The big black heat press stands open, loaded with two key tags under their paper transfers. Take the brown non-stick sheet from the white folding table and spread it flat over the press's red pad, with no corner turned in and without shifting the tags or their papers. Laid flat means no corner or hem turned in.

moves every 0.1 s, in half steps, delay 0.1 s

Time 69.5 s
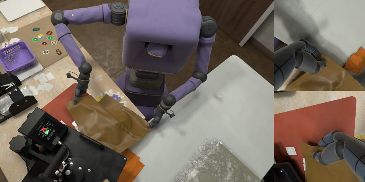C561 R452780372493526404484595527000t524534605i526548606m507548606e426715463 L556804351423517438481402497000t524465604i526452606m507452606e637778428

R502492499500498500500 L518458524504500505500
R502492499 L521456525503500503500
R501492502 L517458526503500503500
R499492503 L515462527505500503500
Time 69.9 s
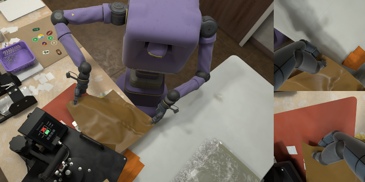C561 R452779371494526404484595526000t524534605i526548606m507548606e426714464 L560795356423517438483402494000t524465604i526452606m507452606e643778430

R498494501 L514462529505500503500
R500494500 L514460531504500505500
R500492500 L513460534504500505500
L511468528
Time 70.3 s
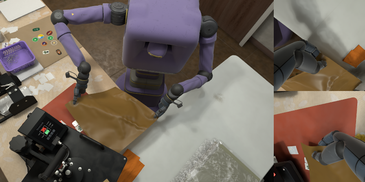C561 R451778371494526404484595527000t524534605i526548606m507548606e426714464 L563787362423517439486401491000t524465605i526452606m507452606e647778431

R501494502 L508478518503500501500
L505488509
L503494503
hold
